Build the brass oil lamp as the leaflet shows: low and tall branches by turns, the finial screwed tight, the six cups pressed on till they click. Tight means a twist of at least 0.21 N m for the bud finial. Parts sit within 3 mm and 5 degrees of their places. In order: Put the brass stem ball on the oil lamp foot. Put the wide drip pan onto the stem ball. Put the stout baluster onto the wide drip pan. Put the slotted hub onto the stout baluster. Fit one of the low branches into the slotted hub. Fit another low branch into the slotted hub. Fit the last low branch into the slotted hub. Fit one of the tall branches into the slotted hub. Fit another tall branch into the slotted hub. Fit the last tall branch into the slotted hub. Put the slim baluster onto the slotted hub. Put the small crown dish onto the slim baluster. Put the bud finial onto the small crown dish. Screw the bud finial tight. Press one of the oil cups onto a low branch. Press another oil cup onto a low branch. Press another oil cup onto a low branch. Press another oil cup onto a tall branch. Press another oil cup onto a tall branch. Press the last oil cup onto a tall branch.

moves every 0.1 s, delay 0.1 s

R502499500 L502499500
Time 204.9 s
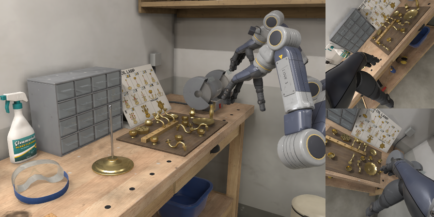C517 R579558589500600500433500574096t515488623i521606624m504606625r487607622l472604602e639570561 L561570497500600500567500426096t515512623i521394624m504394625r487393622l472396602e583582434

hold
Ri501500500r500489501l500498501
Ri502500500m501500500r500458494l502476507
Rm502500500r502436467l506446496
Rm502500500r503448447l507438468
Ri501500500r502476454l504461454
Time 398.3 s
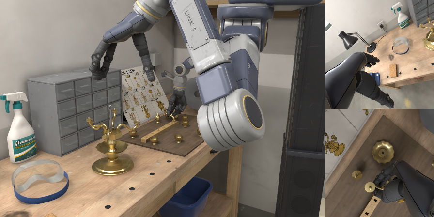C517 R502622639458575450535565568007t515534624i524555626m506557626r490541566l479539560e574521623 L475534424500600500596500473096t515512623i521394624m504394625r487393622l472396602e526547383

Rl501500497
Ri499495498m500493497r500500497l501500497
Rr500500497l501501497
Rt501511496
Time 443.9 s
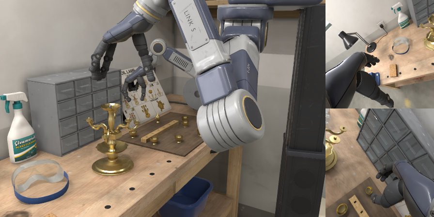C517 R466589586507600498401507509041t515519624i524575626m506575625r490541566l479539560e555577583 L475535424500600500596500473096t515512623i521394624m504394625r487393622l472396602e526547383

R520519552501501502500e521506499
R519520552501501502500
R519521552501501502500
R520521552
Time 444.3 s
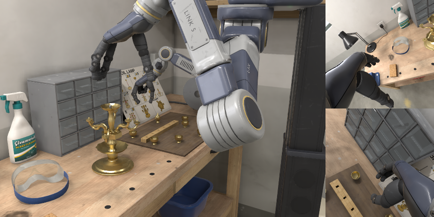C517 R474598609504600499401504510041t515519624i524575626m506575625r490541566l479539560e563579583 L475535424500600500596500473096t515512623i521394624m504394625r487393622l472396602e526547383

R520521551501501501500
R519521551501501502500
R518521549501501502500
R517520546e505492514
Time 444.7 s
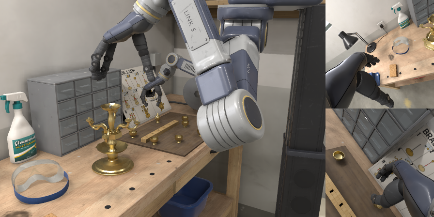C517 R482608631502600499401502511041t515519624i524575626m506575625r490541566l479539560e565577586 L475534424500600500596500473096t515512623i521394624m504394625r487393622l472396602e526547383

R515517537501500501500
R511513528501500501500
R506510516
R504507506
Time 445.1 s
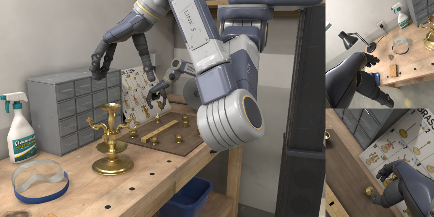C517 R486614644501600500401501511041t515519624i524575626m506575625r490541566l479539560e566574591 L475534424500600500596500473096t515512623i521394624m504394625r487393622l472396602e526547383

R502503501
R501501500500501501500
hold
R501499499500500500500
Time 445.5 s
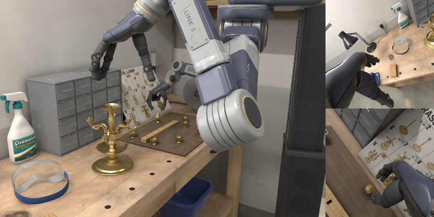C517 R486615645500600500401500512041t515519624i524575626m506575625r490541566l479539560e566574591 L475534424500600500596500473096t515512623i521394624m504394625r487393622l472396602e526547383

R501500499t500504500i500495500m500496500
R501508499i500494500m500495500
R501516498500501500500t500504500m500495500
R501520498t500504500i500494500m500495500
R501520499t500504500i500494500m500495500
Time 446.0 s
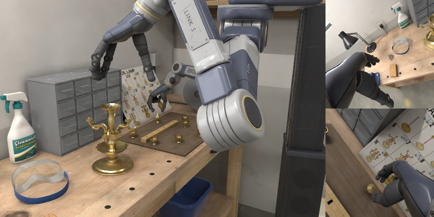C517 R486620644500600500401500513032t515522624i524569626m506570625r490541566l479539560e566575589 L475534424500600500596500473096t515512623i521394624m504394625r487393622l472396602e526547383

R501518499t500504500i500494500m500495500
R501514499t500504500i500494500m500495500
R501508500t500504500i500499500m500495500
Rt499500500i500498500m500499500
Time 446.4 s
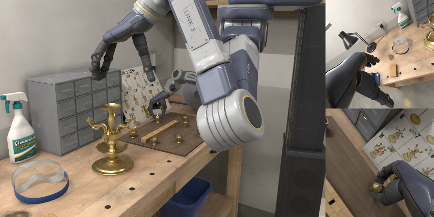C517 R486627644500600500401500513023t516526625i524563626m506564626r490541566l479539560e565576588 L475534424500600500596500473096t515512623i521394624m504394625r487393622l472396602e526547382

Rt500507498i499495498m500498498r500500499l500500499
Rt501514496i499492497m500495497r500500497l501500497
Rt501516496i499492497m500494497
Ri499492498m500494498r500500497
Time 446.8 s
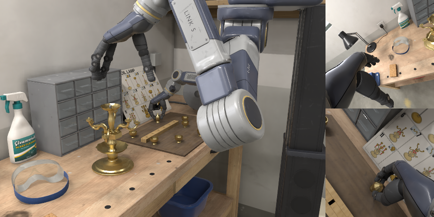C517 R486628644500600500401500513021t515527624i524562625m507563625r490541564l479539558e565576588 L475535424500600500596500473096t515512623i521394624m504394625r487393622l472396602e526547383

Rr500500497l501500497
hold
Rt501512497i498493498m499495498r500500497
Rt501511497r499500497l500500498
Rl500500498
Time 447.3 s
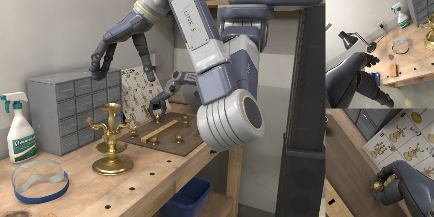C517 R486627644500600500401500513020t515527624i524562626m506563625r491540560l480539555e565576588 L475535424500600500596500473096t515512623i521394624m504394625r487393622l472396602e526547383

Rr500501497l500500498
R501500499
Rt501512497m500495499r500501498l500501499
hold
hold
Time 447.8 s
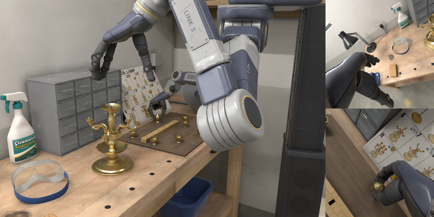C517 R486627644500600500401500513021t515527624i524562626m506563625r490541557l479540552e565576588 L475534424500600500596500473096t515512623i521394624m504394625r487393622l472396602e526547383

R501493499r499501499l500501499
R500486498
R497479490
R493475478
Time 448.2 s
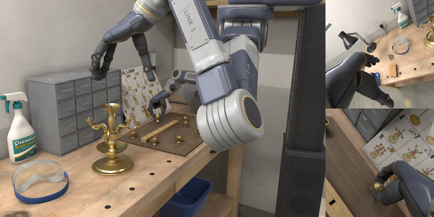C517 R486624643500600500401500513021t515527624i524562626m506563625r490542556l478541551e566577587 L475534424500600500596500473096t515512623i521394624m504394625r487393622l472396602e526547383

R488471465500499500500
R484469456t501514497i499492498m500494498r500501500l500501500e502506488
R483468451500499500500t502515496i499491497m500494497e500505489
R483469450500499500500t502517495i499490497m500493497e497504491
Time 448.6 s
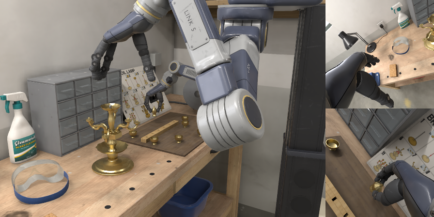C517 R480611627500600500401500512020t515527624i524562626m506563625r490542556l478541551e566579582 L475534424500600500596500473096t515512623i521394624m504394625r487393622l472396602e526547383

R483470451
R483470451500499500500
R484471450
R484472449499498500500
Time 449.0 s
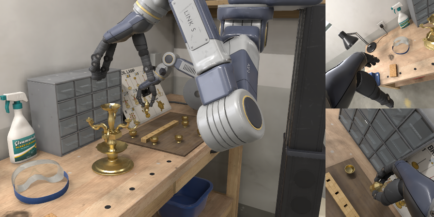C517 R472598605500600501401500511020t515528624i525562626m506563625r490543556l478542551e563580579 L475535424500600500596500473096t515512623i521394624m504394625r487393622l472396602e526547383

R484473448
R484474448500499500500
R484475448500499500500e476491507
R484476447
